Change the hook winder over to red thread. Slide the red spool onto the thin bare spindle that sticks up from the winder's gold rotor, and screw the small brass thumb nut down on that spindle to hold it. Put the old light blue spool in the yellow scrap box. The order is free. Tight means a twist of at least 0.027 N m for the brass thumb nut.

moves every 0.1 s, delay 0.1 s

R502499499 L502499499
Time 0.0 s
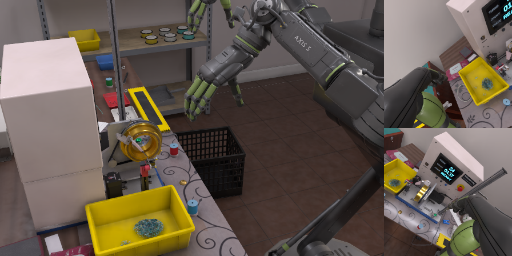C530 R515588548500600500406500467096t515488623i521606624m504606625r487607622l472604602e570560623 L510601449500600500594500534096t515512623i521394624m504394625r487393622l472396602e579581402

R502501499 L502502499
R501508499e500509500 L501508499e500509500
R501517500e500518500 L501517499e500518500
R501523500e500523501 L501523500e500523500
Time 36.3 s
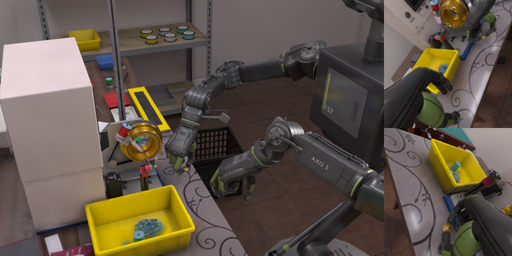C530 R492684506499600497445497416009t518529606i518563608m506544568r490542560l478541554e533649598 L524664451500600500596500473042t515481625i524424626m506424626r490460566l479461560e597620386

R507460503496517502500
R506460503497517502500
R504460503497517502500t499502499i500496498
R503460503496518502500t500503499i501495498m500500499
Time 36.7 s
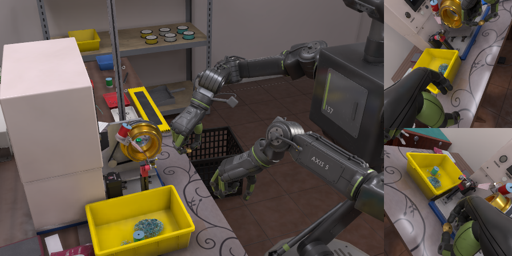C530 R495667508495600492426491433009t518529606i518563608m506544568r490542560l478541554e532645599 L524664451500600500596500473042t515481625i524424626m506424626r490460566l479461560e597620386

R500460503496518501500t500504499r500500499l501500499
R498460502496517501500t500504498m500501498r500500498e488483488
R496460502497517502500t500503498l500500498
R495460503497517502500t499502498i500496498l500500499
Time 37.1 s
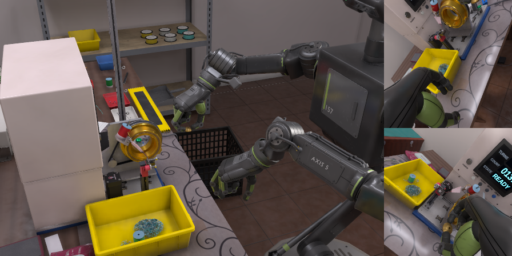C530 R495650509490599488411486456009t518529607i518563608m506544566r490542559l479541554e528639595 L524664451500600500596500473042t515481625i524424626m506424626r490460566l479461560e597621386

R494462502496517502500m500499501r500500501l500500501
R491466501497517502500m500499502
R486471500497517502500t500501499i501496498r500500502e490482481
R482478498497517502500e493476487
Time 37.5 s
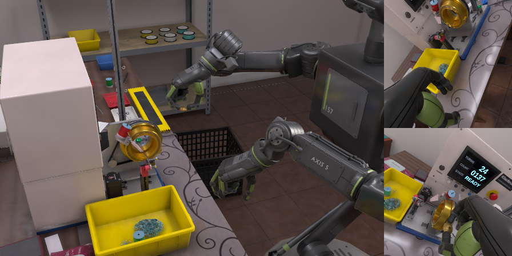C530 R491634510484598486403482481009t517530606i518563609m506544567r490542559l478541554e523631587 L524664451500600500596500473042t515481625i524424626m506424626r490460566l479461560e597621386

R476486496496517502500e494482485
R471492494496517502500e494491482
R467500492497517502500
R465500491497517503500
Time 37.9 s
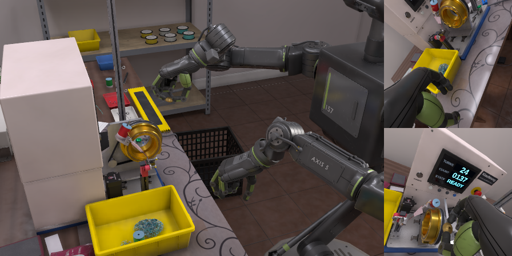C530 R480628508479597485402480508009t518529607i518563608m506544567r490542560l478541554e520624580 L524664451501600500596500473042t515481625i524424626m506424626r490460566l479461560e597621386

R466502491496517503500
R468503492496515502500t500502499i501495498
R473506493497512502500
R479508494498509502500t500503498m500500499r500500499
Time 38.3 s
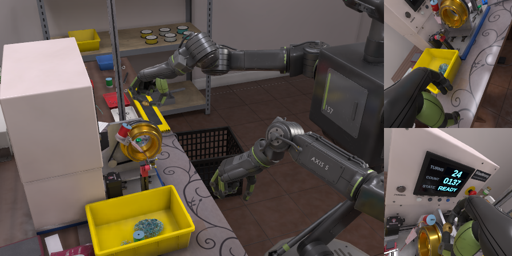C530 R464629504473595486408479533009t518529607i518563608m506544567r490542560l478541554e518623569 L524664451500600500596500473042t515481625i524424626m506424626r490460566l479461560e597620386

R487510496499505502500r500500498l501500499
R494509498t499502498i500496498
R499505500t499501499r499500500l501500500
R501501501500500500500m500500501r500500501
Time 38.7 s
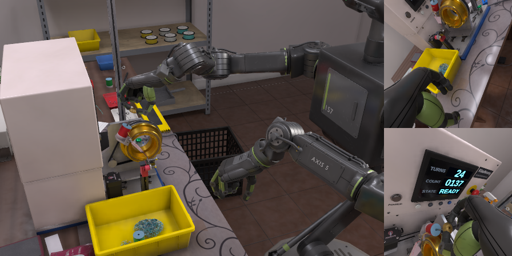C530 R457633502470595486412478541008t518530607i518563609m506544567r490542559l479541553e518625564 L524664451500600500596500473042t515481625i524424626m506424626r490460566l479461560e597620386

hold
Rr500500501l500499501
R500500501
R500502500
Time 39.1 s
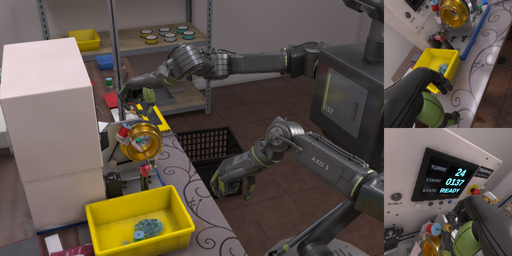C530 R457634502470595486412478541009t517530607i518563608m506544567r490541560l478540554e518625564 L524664451500600500596500473042t515481625i524424626m506424626r490460566l479461560e597620386

R499504500500500499500
R499505499
R498506498499499499500
R498505499e500500501
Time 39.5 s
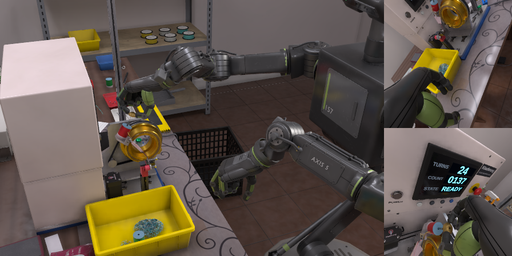C530 R456636501472595486411479541009t517530607i518563608m506544567r490541560l478540555e518626564 L524664451500600500596500473042t515481625i524424626m506424626r490460566l479461560e597620386

R498503500
R499501500
R501500500
hold
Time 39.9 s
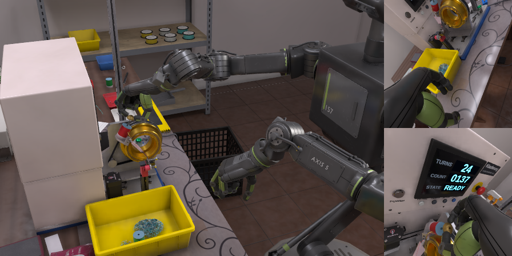C530 R455638501472595486411480541009t517530607i518563608m506544567r490541560l478540555e518626564 L524664451500600500596500473042t515481625i524424626m506424626r490460566l479461560e597620386

hold
R500499501
R500500501
R499502501
R499502500
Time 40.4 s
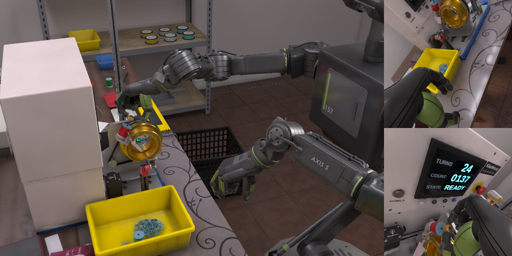C530 R455638501472595485411480541009t517530607i518563608m506544567r490541560l478540555e518626564 L524664451500600500596500473042t515481625i524424626m506424626r490460566l479461560e597620386

R499502500
R500501500
R500501500500500501500
R500501500499500502500
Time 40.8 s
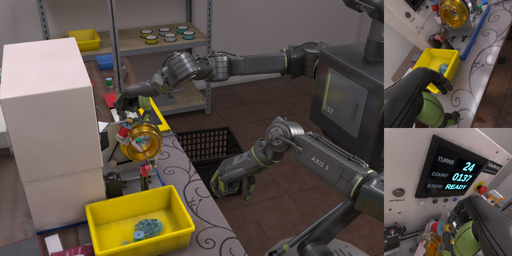C530 R454639501472595485411480541009t517529607i518563608m506544567r490541560l478540555e518627564 L524664451500600500596500473042t515481625i524424626m506424626r490460566l479461560e597620386

R500501500498500505500
R500501500497500509500
R501502501496500511500
R501502501496500511500
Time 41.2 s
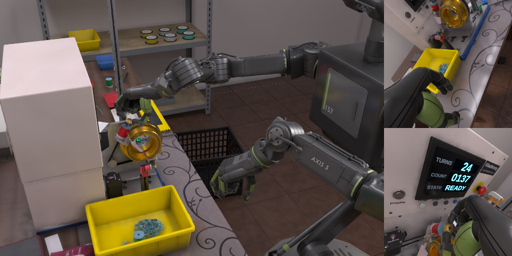C530 R454640500463591482413473542009t517529607i518563608m506544567r490541560l478540555e518629566 L524664451500600500596500473042t515481625i524424626m506424626r490460566l479461560e597620386

R501501500497500508500
R501500500498500505500
hold
hold
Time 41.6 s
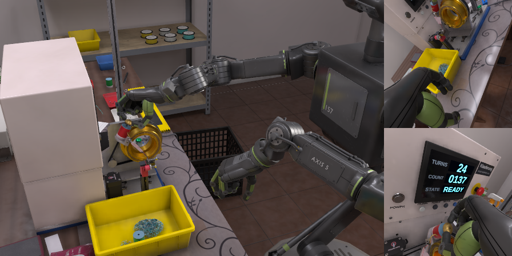C530 R453641500454586479417466543009t517530607i518563608m506544567r490541560l478540555e519633569 L524664451500600500596500473042t515481625i524424626m506424626r490460566l479461560e597620386

R500500500500500499500
R499501499501500498500
R499501499501500498500
R499502499
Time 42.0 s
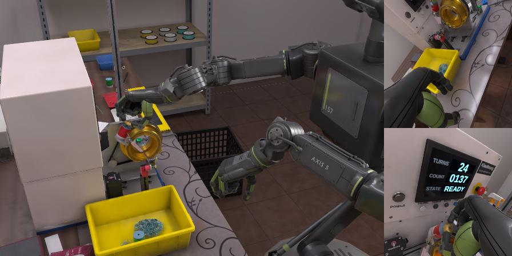C530 R453641500455587480416467543009t517530607i518563608m506544567r490541560l478540555e519633569 L524664451500600500596500473042t515481625i524424626m506424626r490460566l479461560e597620386

R499502499500500499500
R500502500
R500500500
hold
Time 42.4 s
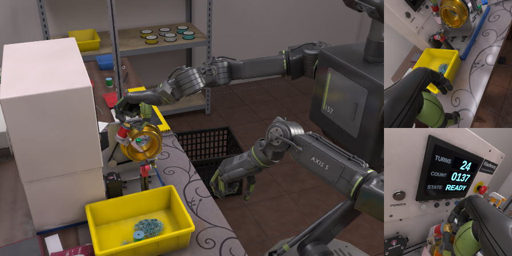C530 R452643500456588480416468543009t517530607i518563608m506544567r490541560l478540555e519633568 L524664451500600500596500473042t515481625i524424626m506424626r490460566l479461560e597620386

hold
R502499500496509499500
R502499500491518497500e498497480
R502499500488524495500
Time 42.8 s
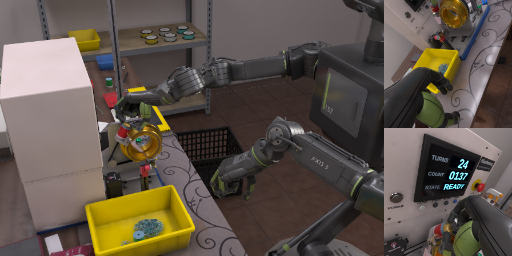C530 R452643500456587480418470548009t517530607i518563608m506544567r490541560l478540555e519633566 L524664451500600500596500473042t515481625i524424626m506424626r490460566l479461560e597620386

R502498500487526494500
R502498500488525495500t501502499
R502499500490521496500
R502499500494512498500t500503498i501495498m500500499r500500499l501501499
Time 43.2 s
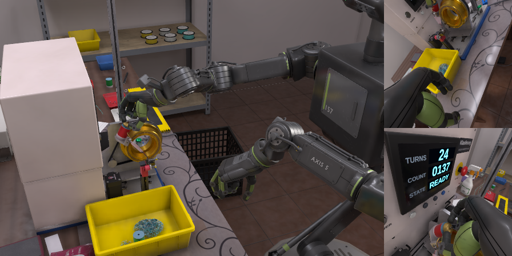C530 R452643500456587480443490581008t517530606i518563608m506544567r490541560l478540555e519632554 L524664451500600500596500473042t515481625i524424626m506424626r490460566l479461560e597620386

R502499500498504499500i501494498m500501498r500501498
Rl500501498
Rr500501498
Rt500502499i501495498r500500499
Rt500501500i500498500r500500501l500500501
